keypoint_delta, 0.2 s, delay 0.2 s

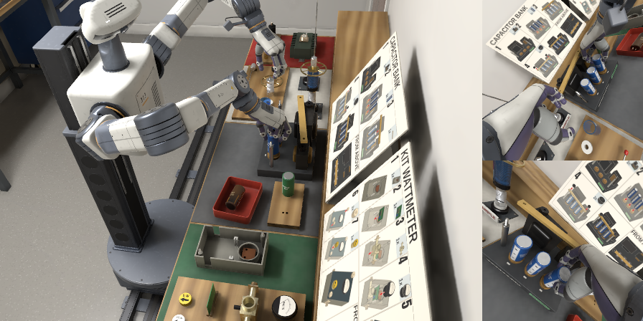R 40 873 1001, 1 100 0, 100 -1 -4, 27, tips 15 26 124, 24 68 125, 6 68 125, -10 43 56, -22 42 51. L 41 787 1232, 0 100 0, -73 0 68, 50, tips 15 -14 124, 23 -79 125, 6 -79 125, -10 -41 66, -21 -39 60. Base. Camera 986, -5 69 72, 100 7 0

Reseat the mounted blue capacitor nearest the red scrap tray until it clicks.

R500503500515499499485500500t502522493i499490497m499489496r500500501l500500500 L500500500503500497497500503t500500500i500500500m500501500r500500499l499500499 B500500500
